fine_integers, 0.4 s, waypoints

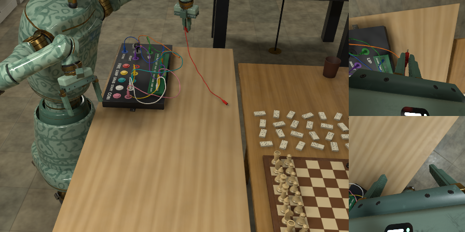R 489 -444 993, 32 -13 -94, -38 -92 -1, 110. L 535 372 942, 0 13 -99, 100 0 1, 10. Base. Camera 1235 -1400 1840, -31 73 -60, 92 40 1
48882,-44364,99257,29752,-5958,5327,11000,53532,37214,94176,-21517,-21571,-1501,1037,0,0,0

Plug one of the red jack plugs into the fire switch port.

48871,-44340,99273,29752,-5958,5326,11000,53536,37198,94159,-21530,-21577,-1478,0,-3,-1249,195
